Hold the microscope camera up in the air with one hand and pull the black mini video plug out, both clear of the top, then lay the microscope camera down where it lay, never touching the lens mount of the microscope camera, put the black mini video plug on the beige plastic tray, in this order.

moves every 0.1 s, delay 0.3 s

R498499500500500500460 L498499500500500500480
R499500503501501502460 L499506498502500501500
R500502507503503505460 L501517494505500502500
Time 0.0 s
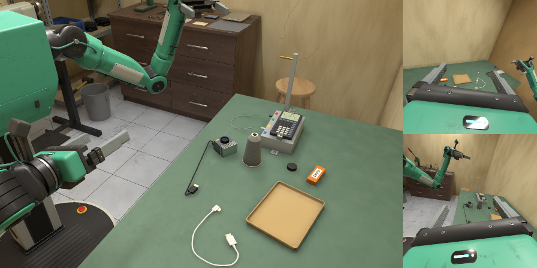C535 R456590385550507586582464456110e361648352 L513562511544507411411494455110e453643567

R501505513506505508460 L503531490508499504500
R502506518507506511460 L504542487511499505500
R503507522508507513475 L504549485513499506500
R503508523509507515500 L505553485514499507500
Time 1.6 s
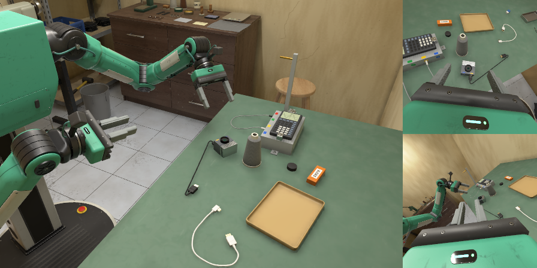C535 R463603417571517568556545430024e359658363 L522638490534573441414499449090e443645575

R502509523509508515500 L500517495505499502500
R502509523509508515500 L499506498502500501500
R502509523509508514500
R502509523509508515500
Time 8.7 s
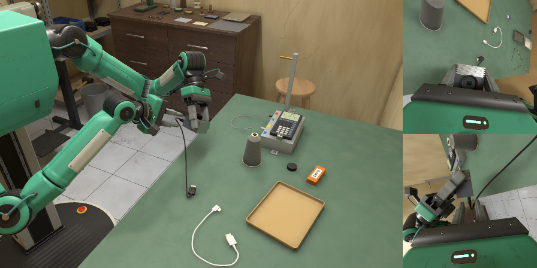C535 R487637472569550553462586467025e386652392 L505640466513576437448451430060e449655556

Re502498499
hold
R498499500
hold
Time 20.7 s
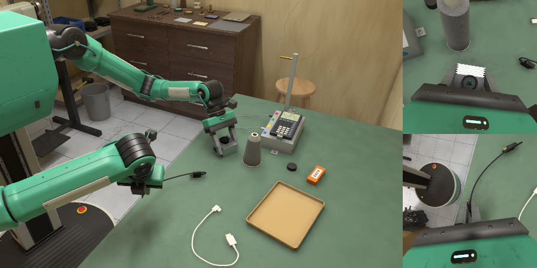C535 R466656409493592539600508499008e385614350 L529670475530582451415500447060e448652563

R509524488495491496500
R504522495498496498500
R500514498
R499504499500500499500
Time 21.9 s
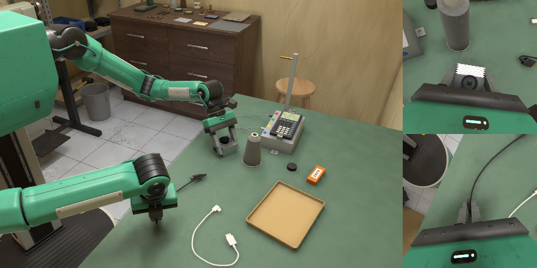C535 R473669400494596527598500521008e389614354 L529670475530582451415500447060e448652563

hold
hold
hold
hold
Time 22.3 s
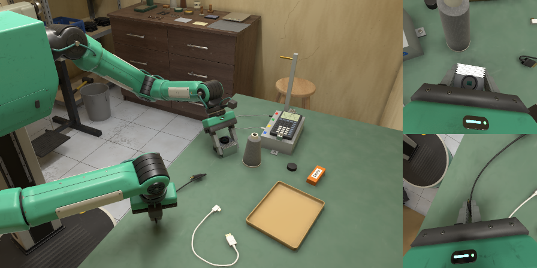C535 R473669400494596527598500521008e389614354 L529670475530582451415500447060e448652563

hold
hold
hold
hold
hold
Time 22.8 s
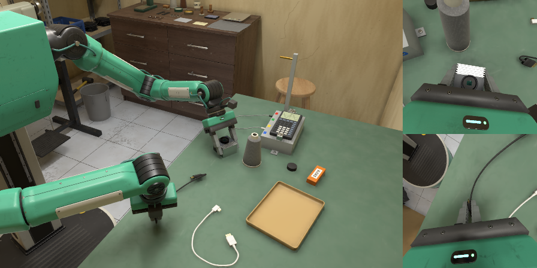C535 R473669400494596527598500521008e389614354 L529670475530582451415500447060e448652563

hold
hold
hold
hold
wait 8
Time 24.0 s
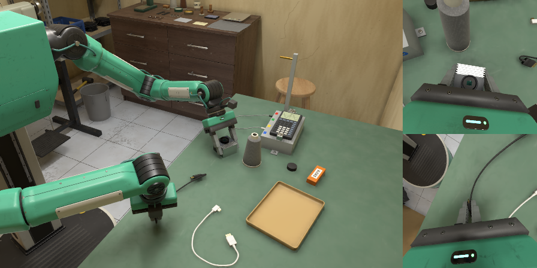C535 R473669400494596527598500521008e389614354 L529670475530582451415500447060e448652563

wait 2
R499500500
R499503500
R499505500
R499505500
R499505500
R499505500
R499505500
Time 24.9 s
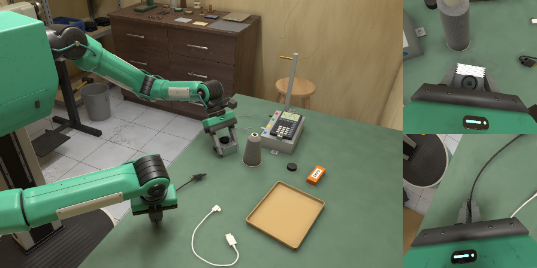C535 R473671400494596527598500521008e389615355 L529670475530582451415500447060e448652563

R499505500
R499499500 L499498500
hold
hold
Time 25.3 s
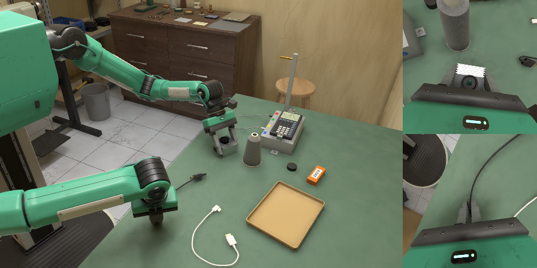C535 R473673400494596527598500521008e389616355 L529670475530582452415500447060e448652563

hold
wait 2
R498498499
hold
hold
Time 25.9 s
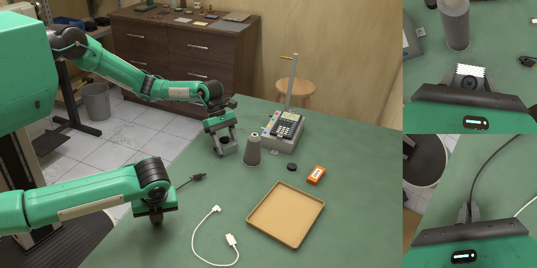C535 R473673400494596527598500521008e389616355 L529670475530582452415500447060e448652563

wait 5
R499499500500500500532 L498499500500500500530
hold
L499499500
hold
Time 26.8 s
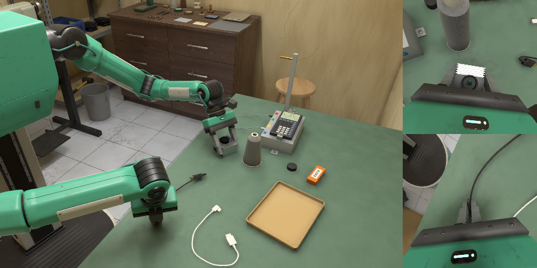C535 R473672400494596527598500521008e389616355 L529670475530582452415500447060e448652563

R499494499 L497495502
R499484498 L493486507
R498473496 L490475514
R497464493500501500500 L486465520
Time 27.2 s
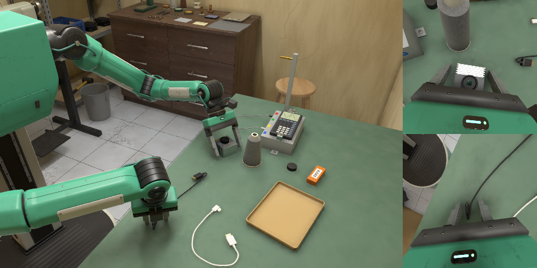C535 R473672400494596527598500521040e389616355 L530670475530582452415500447090e448652563

R494461485501504499500 L480464514500501500500
R486465475501508498500 L473469496501503500500e503493505
R479471466502511498500 L468479477501505500500e507500493
R476476462502513498500 L467490463501505501500e511504483
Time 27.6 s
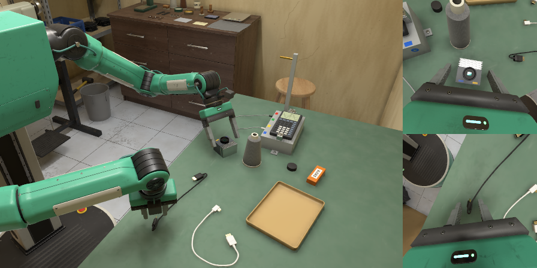C535 R473663398494596527598500521040e389611353 L526661481530582452415500447090e447648569

R476480463502513498500 L469499457501505501500e513508477
R477482467502512499500 L469501455501506501500e514510472
R480484472502510499500 L469502455502506501500e514511468
R485487478502508499500 L469501455501506500500e513511465
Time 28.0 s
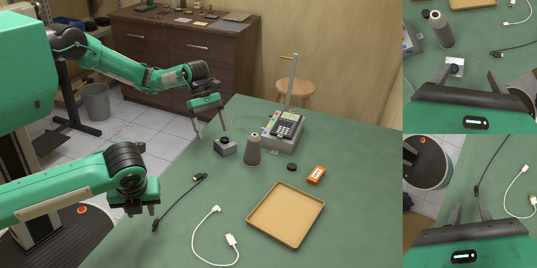C535 R465649384502596529600496504040e374606337 L513653471527583451412500452090e451648566

R490492485501505499500 L469501454501506500500e512512463
R495496493 L469501454501506501500e511512460
R498498499500501500500 L470501455501506501500e509512458
L469502455501506500500e507511457
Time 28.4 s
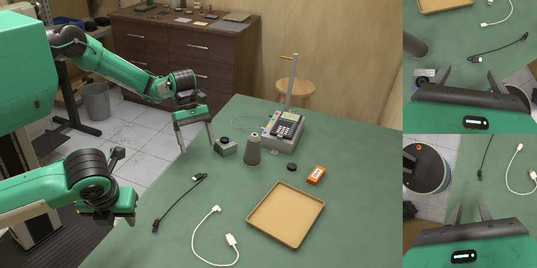C535 R458644374508595531599495491040e366606332 L502654455523584451409501459090e454651556

L469501455501506500500e506510456
L469501455501506501500e504508455
L470501457501506501500e502507456
R499499500 L471501459501505501500e501506457
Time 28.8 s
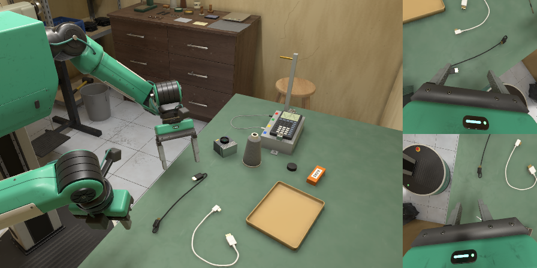C535 R457643372509595531599495488040e364605330 L487655433517585451405501468090e459657534

L476500465501504500500e500504463
L481500473500504500500
L487500483500503500500
L494500493
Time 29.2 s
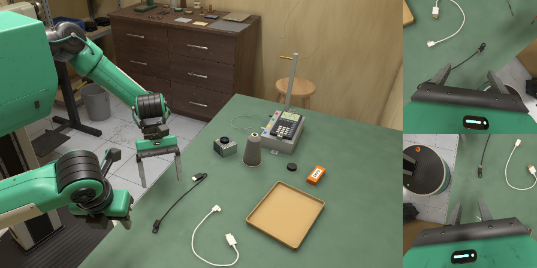C535 R457643372509595531599495488040e364605330 L475656415512587451403500476090e459659517

L498499498
hold
hold
hold
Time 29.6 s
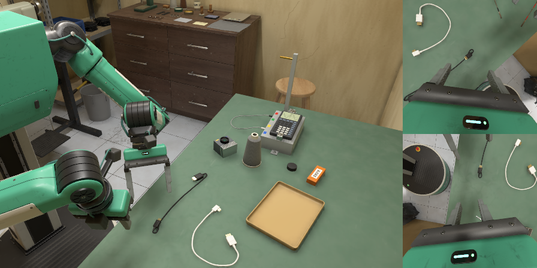C535 R457643372509595531599495488040e364605330 L471656409511587451402500479090e459660512

hold
L500500502
hold
hold
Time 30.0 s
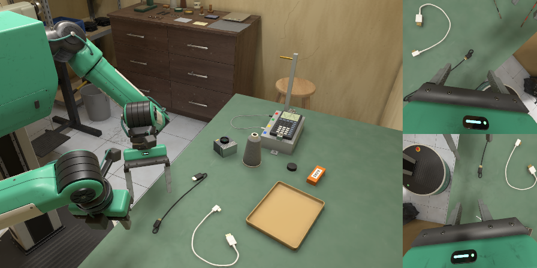C535 R457643372509595531599495488040e364605330 L471656408511587451402500479090e459660512

hold
L500500498500503500460
L501502496500508500460
L502504494500512500460
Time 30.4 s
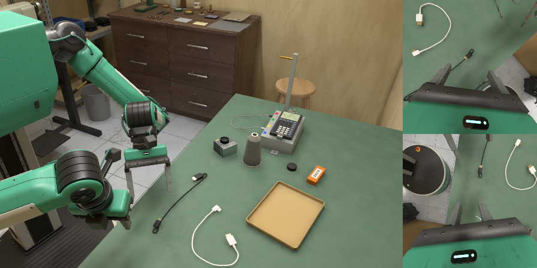C535 R457643372509595531599495488040e364605330 L471656409511587451402500479090e459660513

L503506492500515500472
L504506491500517500500
L504506491500517500500
L504506491500518500500
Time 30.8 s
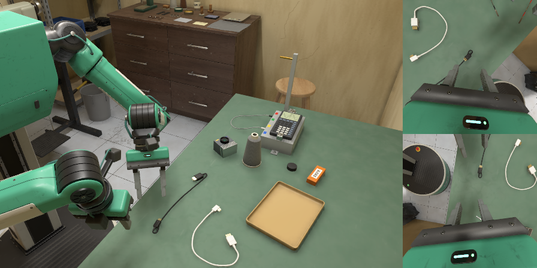C535 R457643372509595531599495488040e364605330 L472658407506587451401500489046e460659513

L503506492500518500500e505495492
L503507492500518500500e504495490
L503507491500517500500
L503509490500516500500
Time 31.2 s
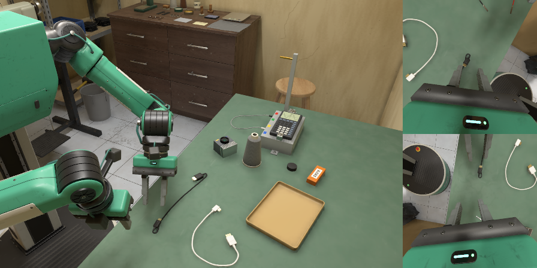C535 R457643372509595531599495488040e364605330 L473661403493587451401500514036e463655511

L501512490500515500500
L498515490499510500500
L496516491
L497510495500501499500
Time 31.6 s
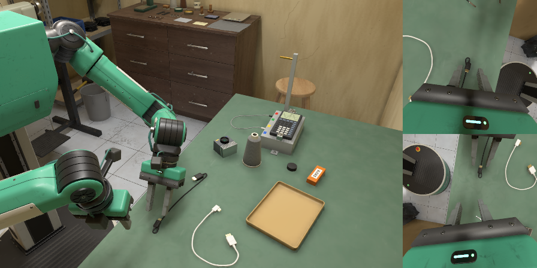C535 R457643372509595531599495488040e364605330 L475664399481587454408500538036e465653507

hold
L499499500500500500500
hold
L499500501
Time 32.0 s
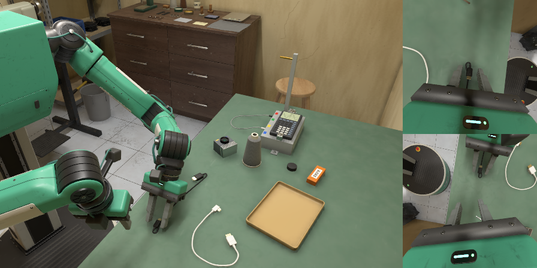C535 R457643372509595531599495488040e364605330 L474670396477587456412500547036e465653505

L499502502
L499503502
L499504501
L499505501
L499505501
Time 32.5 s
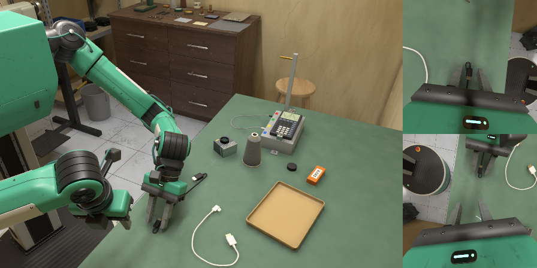C535 R457643372509595531599495488040e364605330 L474671396477587456412500547036e464654505

L499499500
hold
hold
hold
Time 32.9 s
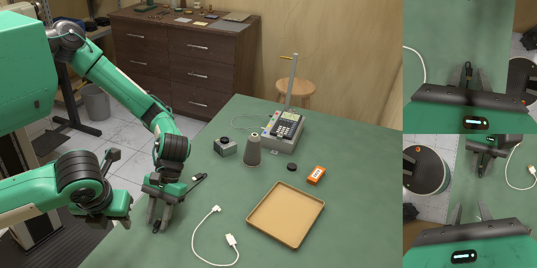C535 R457643372509595531599495488040e364605330 L474672396477586455411500547036e464654506

hold
L500499501
hold
L499497501
L499495501
hold
L499497500
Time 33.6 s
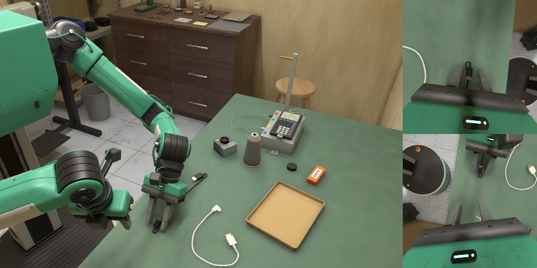C535 R457643372509595531599495488040e364605330 L474672396477587456411500547036e464654505

hold
hold
L499499501500500500464
hold
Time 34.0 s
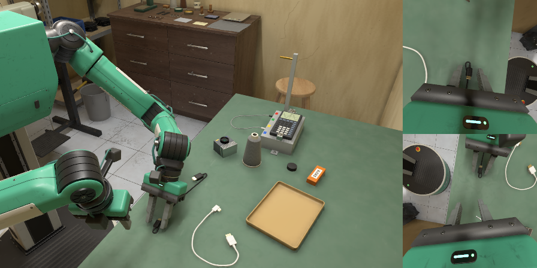C535 R457643372509595531599495488040e364605330 L474671396477587456411500547036e464654505

hold
hold
hold
L500491500500499500500
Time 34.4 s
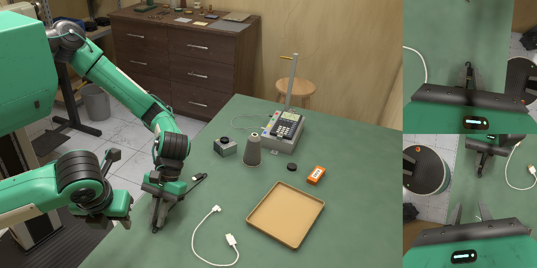C535 R457643372509595531599495488040e364605330 L474671396477587456412500547014e465654505

L501480500500497500500
L504477499500492500500
L508481499499486500500
L510485498499483500500
L511487498499482500500
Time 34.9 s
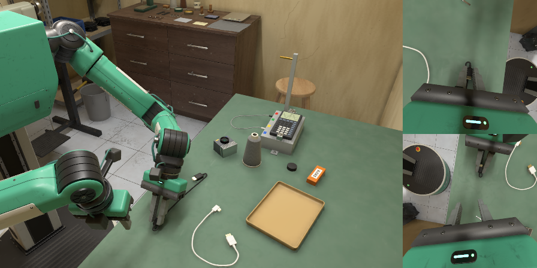C535 R457643372509595531599495488040e364605330 L475667396477587455411500545014e465652505

L511488498499481500500e497503496
L511489498498481500500
L512490498498481500500
L515491497499481499500
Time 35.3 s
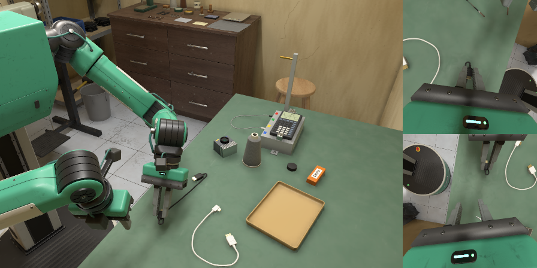C535 R457643372509595531599495488040e364605330 L479660395489586450402500520014e466652504

L515491497499481499500
L515491497498481499500
L515492498498481500500
L516493498499481500500
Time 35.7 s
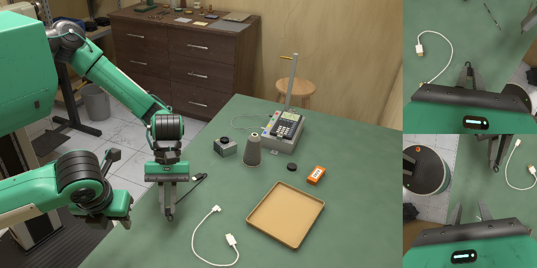C535 R457643372509595531599495488040e364605330 L484657394502585448400500496014e465653503

L516495498499481499500e496502488
L515496499499481499500
L515497500499481499500e500498492
L515496499499481499500e507491495
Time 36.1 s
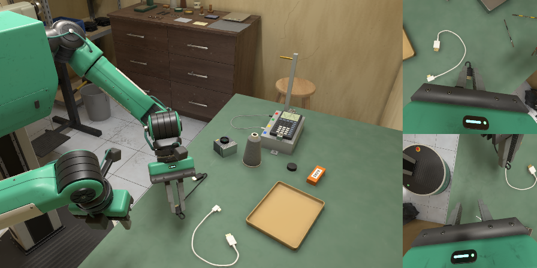C535 R457643372509595531599495488040e364605330 L491654393516584449405500469014e465653500

L515496499499481499500e510488497
L515496500498481499500e511486496
L515497500499482499500e511486496
L515498501499482498500e511485495
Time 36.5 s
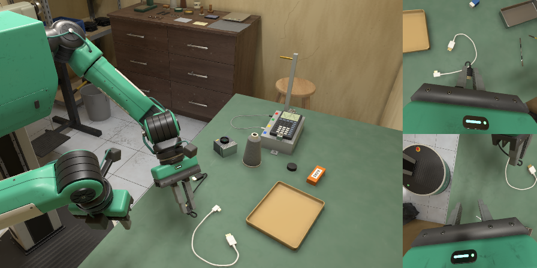C535 R457643372509595531599495488040e364605330 L498653392531583454417500444014e465652497

L515499502499481498500e511485494
L515499502499481499500e510484492
L515498502499481499500e509484490
L515498502499481499500e509483489
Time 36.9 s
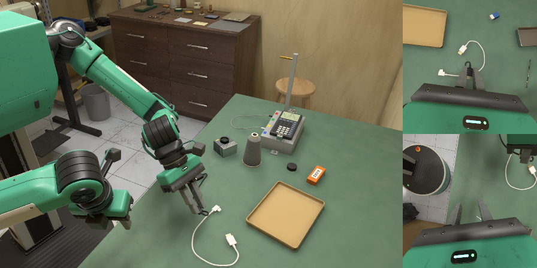C535 R457643372509595531599495488040e364605330 L505652391544582463435500424014e469646495

L514499502500481499500e509482489
L515499502500482499500e508482487
L515498502500482498500e507482485
L515499502500481498500e506481484
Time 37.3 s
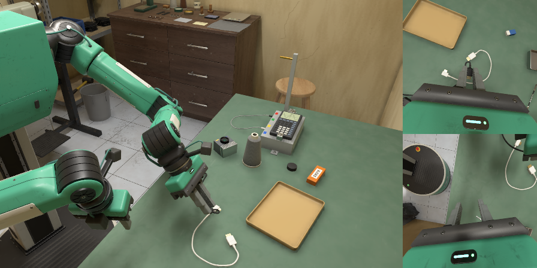C535 R457643372509595531599495488040e364605330 L511652392554581476459500409014e473639492

L516498502499481499500e505480483
L516498502499481499500e504480482
L518499503500482498500e504480482
L523499504500482498500e503479481
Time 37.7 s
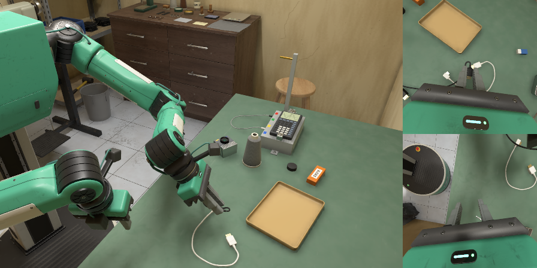C535 R457643372509595531599495488040e364605330 L519653393560580494489501401014e477630485

L533499508500487497500e507474488
L544500512500493497500e512467498
L551504517500498496500e514467504
L551510518500500496500e510473505
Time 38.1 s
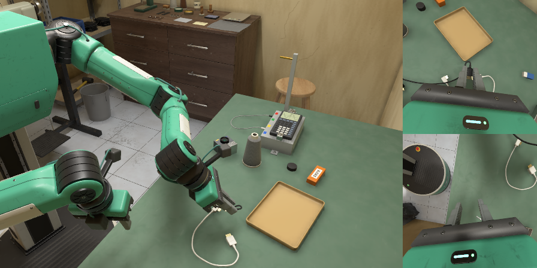C535 R457643372509595531599495488040e364605330 L527653394562578508513500401014e478623480

L545517518e506483499
L538523515500501498500e501492496
L525525510500501498500e498501491
L511524505
